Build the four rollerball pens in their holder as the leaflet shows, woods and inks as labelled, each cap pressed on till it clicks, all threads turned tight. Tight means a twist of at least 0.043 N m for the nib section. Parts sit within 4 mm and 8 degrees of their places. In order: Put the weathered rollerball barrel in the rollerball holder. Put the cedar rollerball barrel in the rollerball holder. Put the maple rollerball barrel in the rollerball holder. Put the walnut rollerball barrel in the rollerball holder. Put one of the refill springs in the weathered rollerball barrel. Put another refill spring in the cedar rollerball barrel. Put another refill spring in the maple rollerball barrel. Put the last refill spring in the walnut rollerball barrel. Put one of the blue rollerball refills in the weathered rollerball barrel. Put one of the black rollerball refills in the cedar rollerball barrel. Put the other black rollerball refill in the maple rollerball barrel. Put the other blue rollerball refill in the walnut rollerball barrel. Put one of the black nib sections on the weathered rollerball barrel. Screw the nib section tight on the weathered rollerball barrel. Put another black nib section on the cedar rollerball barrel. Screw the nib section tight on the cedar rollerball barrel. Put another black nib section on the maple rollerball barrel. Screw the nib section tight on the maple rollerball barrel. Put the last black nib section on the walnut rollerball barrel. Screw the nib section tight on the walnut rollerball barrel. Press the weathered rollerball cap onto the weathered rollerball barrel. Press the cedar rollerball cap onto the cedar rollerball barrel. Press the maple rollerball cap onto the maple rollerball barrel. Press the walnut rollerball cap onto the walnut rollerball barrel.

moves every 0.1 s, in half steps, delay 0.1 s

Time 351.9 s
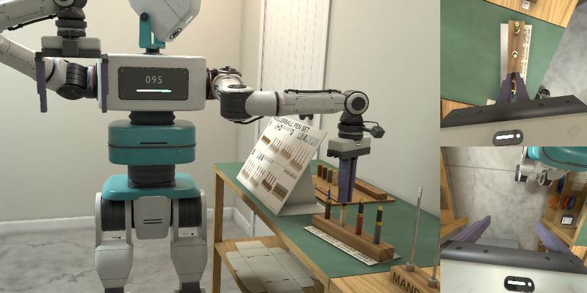C512 R413536511500600500598500520128e343491528 L587594529500600500417500445011e512530529

L500508500502604499500
L500508500502604499500
L501508502501606502500e503508501
L501506502501606502500e504504501
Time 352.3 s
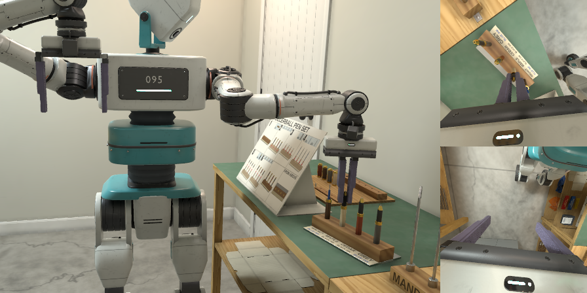C512 R413536511500600500598500520128e343491528 L587594529501600500401501511011e512532529

L500506500500606500500
L500508500502606499500
L500508500502604499500
L501508502500604500500e503508501
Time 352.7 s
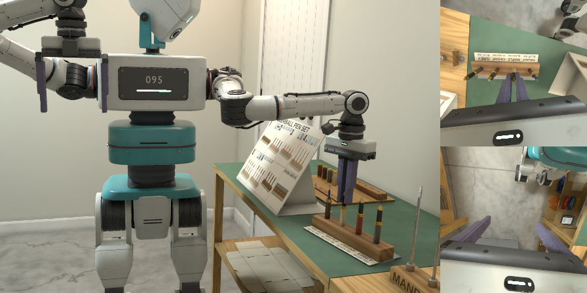C512 R413537511500600500598500520128e343491528 L587594529500600500438500579011e512533530

L501508502500606500500e503508501
L500508500502606499500e501512502
L500506500502606499500e501512502
L500506500500606500500
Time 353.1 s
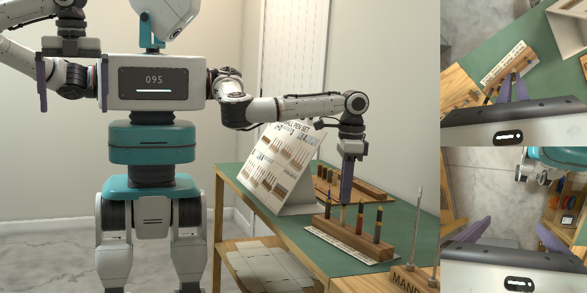C512 R413536511500600500598500520128e343491528 L587594529500600500523500597011e512535530

L500508500500604500500
L500506500500604500500
L500506500500606500500
L502506499500606500500e499512503
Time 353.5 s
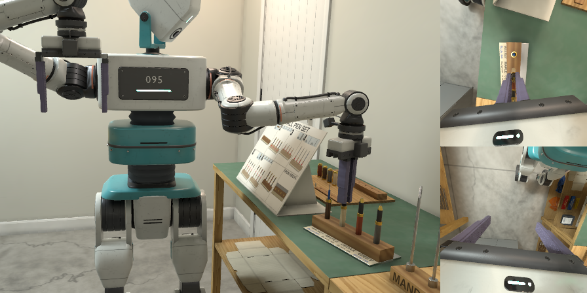C512 R413536511500600500598500520128e343491528 L587595529500600500585500552011e512538530

L500506500500604500500
L500508500500604500500
L500508500500606500500
L500506500500606500500e501514504
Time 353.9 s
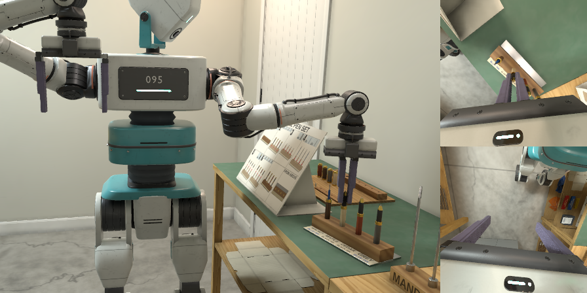C512 R413536511500600500598500520128e343491528 L587595529500600500599500486011e513540531

L500506500500606500500
L500506500500606500500
L500506500500598500510
L500506500500560500500
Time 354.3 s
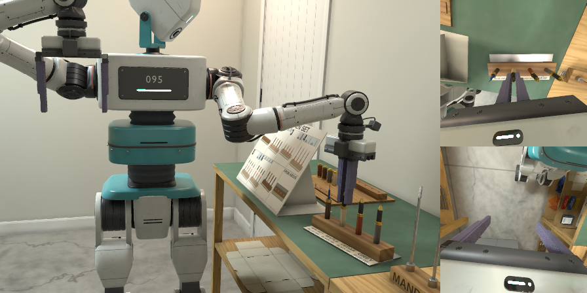C512 R413536511500600500598500520128e343491528 L587595529500600500551500414011e513544532

L500506500500522500500
hold
L500502500500492500500
L500500500500454500500e498484494
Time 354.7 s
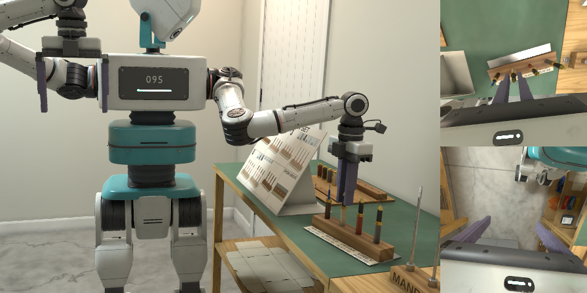C512 R413537511500600500598500520128e343491528 L587595529500600500535500406021e514546533

L500498500500416500500
L500498500500398500500
L500498500500394500500
L500498500500392500500
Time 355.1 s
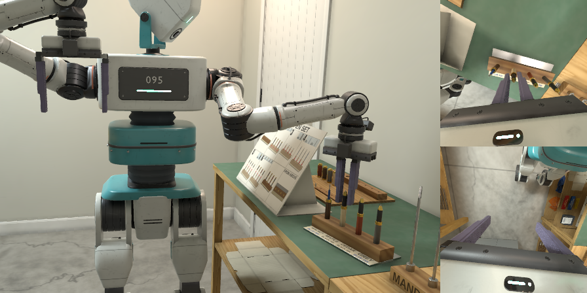C512 R413536511500600500598500520128e343491528 L587595529500600500578500437021e513543531

L500498500500392500500e501480496
L500498500500394500500
L500498500500394500500
L500498500500394500500
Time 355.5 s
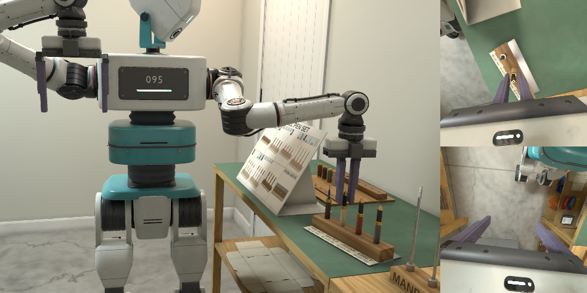C512 R413536511500600500598500520128e343491528 L587595529500600500597500524021e513539531

L500500500500394500500
L500500500500394500500e497484497
L500500500500394500500
L500500500500394500500
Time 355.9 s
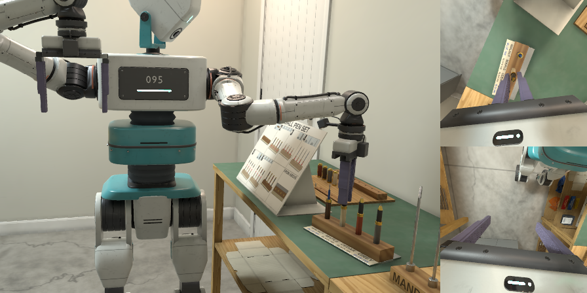C512 R413536511500600500598500520128e343491528 L587595529500600500549500587021e512536530

L500500500500392500500
L499500498498392501500
L499500498498394501500
L500500500500394500500e499486498
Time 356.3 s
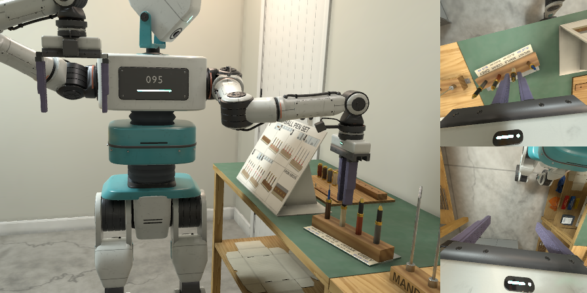C512 R413536511500600500598500520128e343491528 L587595529500600500480500598021e512535530

L500500500500394500500
L500500500500394500500
L500500500500394500500
L500500500500394500500
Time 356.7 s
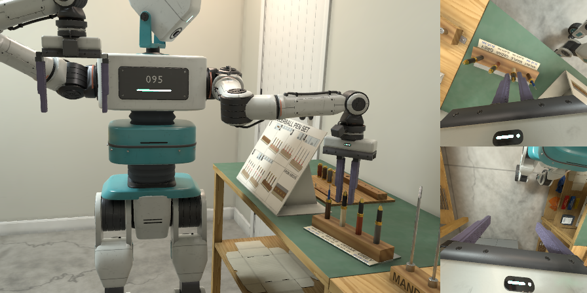C512 R413536511500600500598500520128e343491528 L587595529500600500410500544021e512532530

L500500500500394500500
L500500500500394500500e499488498
L500500500500392500500
L500500500500392500500
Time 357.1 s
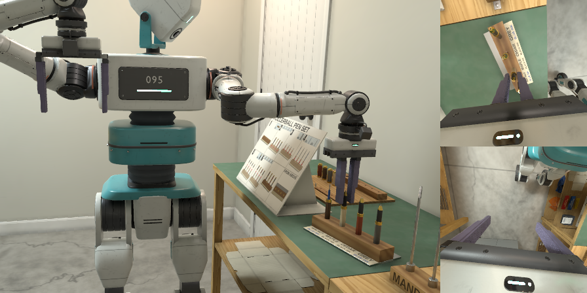C512 R413537511500600500598500520128e343491528 L587595529500600500406500465021e512531529

L500500500500394500500
L500500500500394500500
L500500500500402500500e496492499
L500500500500438500500
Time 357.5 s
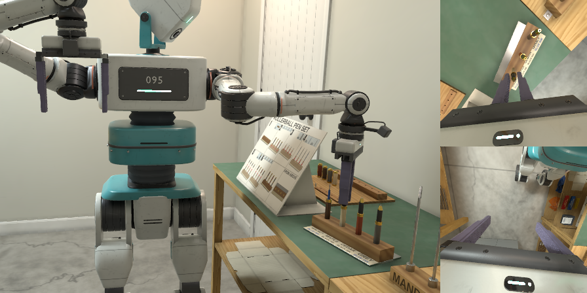C512 R413536511500600500598500520128e343491528 L587595529500600500460500408021e512530529

hold
hold
L500500500502500499479
hold
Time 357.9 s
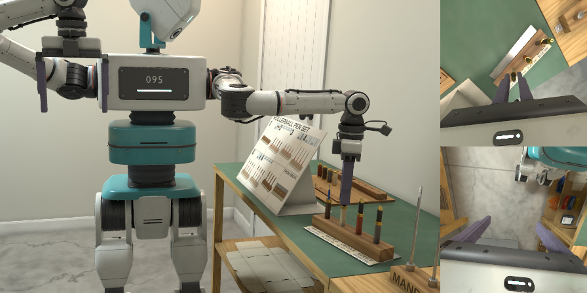C512 R413537511500600500598500520128e343491528 L587595529500600500478500403021e512529529

hold
hold
hold
hold
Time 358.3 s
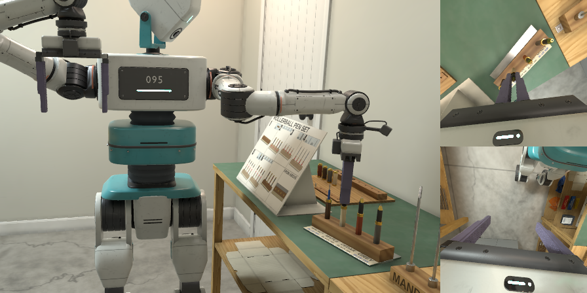C512 R413536511500600500598500520128e343491528 L587595529500600500478500402011e512529529

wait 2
L500506500500508500500
L500512500500524500500
L501516502500548500500
L503518501500572500500
